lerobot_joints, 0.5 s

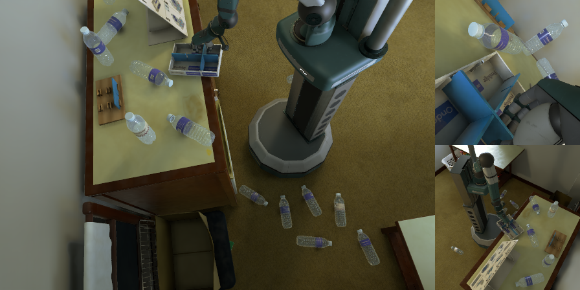R joints 46 35 139 -36 -15, 360 -297 1003, -5 -17 -98, 83 -55 5, 23, tips 15 28 125, 22 66 125, 4 65 125. Torso joints 815. Base. Camera 615 507 2001, -8 -36 -93, -86 49 -12
{"j1.pos": 45.6, "j2.pos": 35.4, "j3.pos": 139.4, "j4.pos": -35.9, "j5.pos": -14.8, "grip.pos": 24, "thumb_x.pos": 15.5, "thumb_y.pos": 27.6, "thumb_z.pos": 124.5, "index_x.pos": 21.6, "index_y.pos": 66.3, "index_z.pos": 125.4, "middle_x.pos": 3.6, "middle_y.pos": 65.1, "middle_z.pos": 125.4, "t1.pos": 815.4, "forward.pos": 0.0, "left.pos": 0.0, "turn_left.pos": 0.0}

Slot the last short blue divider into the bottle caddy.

{"j1.pos": 45.3, "j2.pos": 32.5, "j3.pos": 139.6, "j4.pos": -33.2, "j5.pos": -14.8, "grip.pos": 23, "thumb_x.pos": 15.5, "thumb_y.pos": 28.6, "thumb_z.pos": 124.5, "index_x.pos": 21.6, "index_y.pos": 65.7, "index_z.pos": 125.4, "middle_x.pos": 3.6, "middle_y.pos": 65.8, "middle_z.pos": 125.4, "t1.pos": 815.4, "forward.pos": 0.0, "left.pos": 0.0, "turn_left.pos": 0.0}
